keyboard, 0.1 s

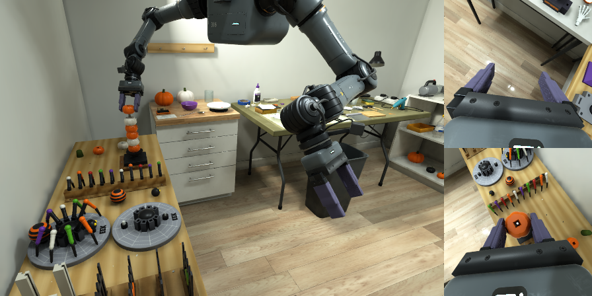R -393 295 1033, -1 75 -66, -100 0 1, 51. L 272 318 435, 45 77 -46, -71 0 -70, 94. Base. Camera 1297, 1 42 91, 100 -2 0

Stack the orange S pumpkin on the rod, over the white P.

R> x5
